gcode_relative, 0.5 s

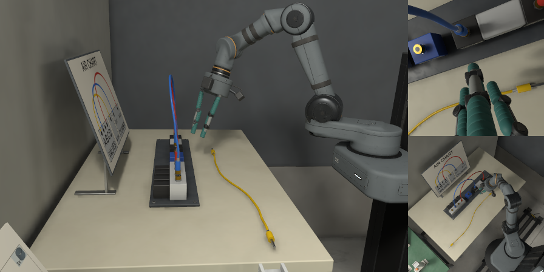R 567 -206 105, 32 13 -94, 38 -93 0, 30. Camera 680 992 442, -10 -95 -28, -99 10 3

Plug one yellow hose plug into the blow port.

G91 G1 X-31.5 Y10.0 Z-6.1 A-23.8 B15.7 C9.7 S30.0
